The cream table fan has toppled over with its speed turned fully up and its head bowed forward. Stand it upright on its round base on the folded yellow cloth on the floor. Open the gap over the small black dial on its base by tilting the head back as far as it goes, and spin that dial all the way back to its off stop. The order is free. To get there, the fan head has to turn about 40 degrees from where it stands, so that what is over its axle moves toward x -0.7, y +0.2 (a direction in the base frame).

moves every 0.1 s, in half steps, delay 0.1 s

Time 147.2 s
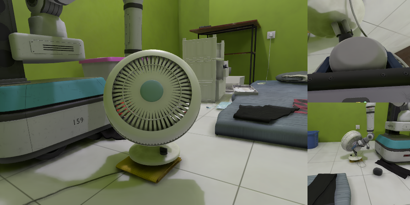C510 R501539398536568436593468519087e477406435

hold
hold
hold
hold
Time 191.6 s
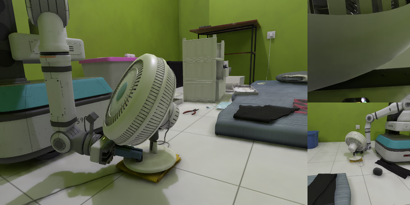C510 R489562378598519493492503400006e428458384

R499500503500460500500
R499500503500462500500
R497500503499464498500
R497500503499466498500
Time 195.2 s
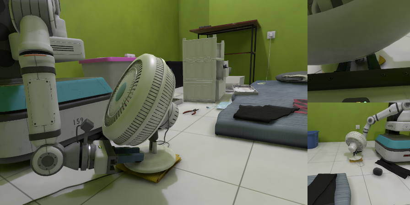C510 R489562379591518539539503408031e422463383

hold
hold
hold
hold
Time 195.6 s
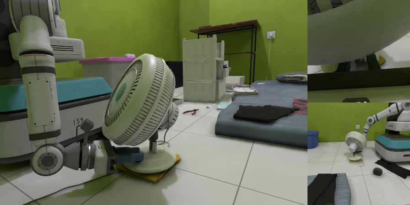C510 R489562379591518539539503408031e422463383

hold
hold
hold
hold
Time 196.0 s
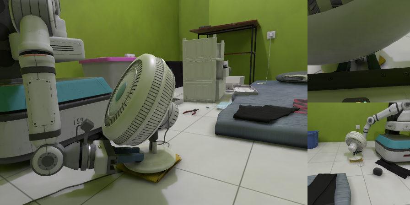C510 R489562379591518539539503408031e422463383

hold
hold
hold
hold
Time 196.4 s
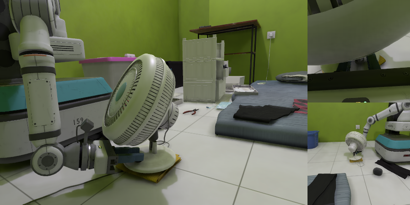C510 R489562379591518539539503408031e422463383

hold
hold
hold
hold
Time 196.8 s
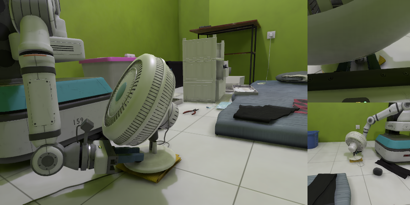C510 R489562379591518539539503408031e422463383

hold
hold
hold
hold
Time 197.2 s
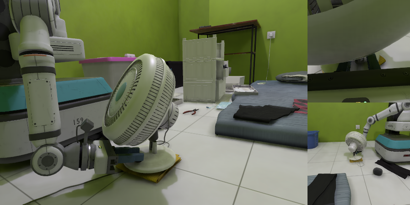C510 R489562379591518539539503408031e422463383

hold
R481494493500500500505
R460486485
R438476475499498503500
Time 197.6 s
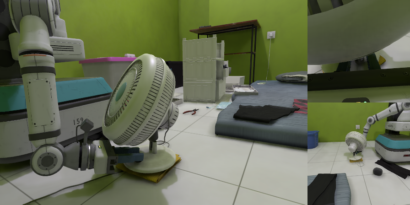C510 R486561378591518538538503408034e419462381

R427472474496494506540
R421466472492488512540
R422464474490482518535
R427462476490478522500
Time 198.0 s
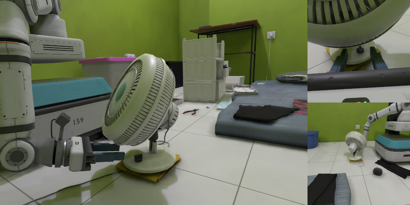C510 R472555373587524542543502410058e410451375

R434468480490478522500
R447472485491480519500
R460480490493486514500
R477488493495492509500
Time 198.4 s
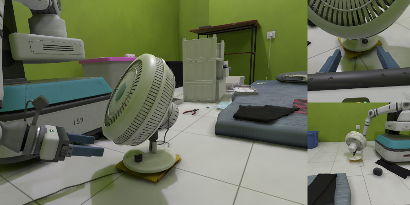C510 R460549368577538552555503416080e405439371

hold
hold
hold
hold
